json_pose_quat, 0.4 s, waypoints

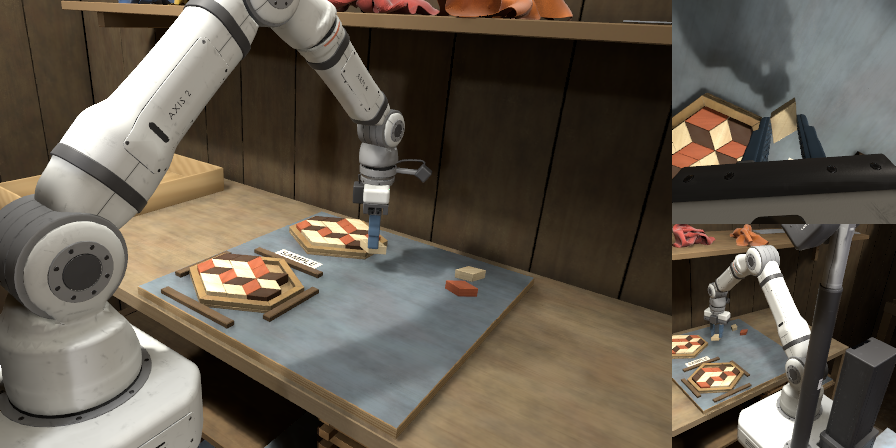R 647 -38 84, 1 0 -100, -85 -53 -1, 29. Base. Camera -171 -536 495, 75 55 -37, 60 -80 4
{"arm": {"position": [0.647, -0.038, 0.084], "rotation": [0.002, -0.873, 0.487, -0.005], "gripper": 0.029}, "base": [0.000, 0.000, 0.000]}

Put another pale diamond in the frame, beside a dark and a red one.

{"arm": {"position": [0.524, 0.047, 0.082], "rotation": [0.003, -0.868, 0.497, -0.003], "gripper": 0.000}}
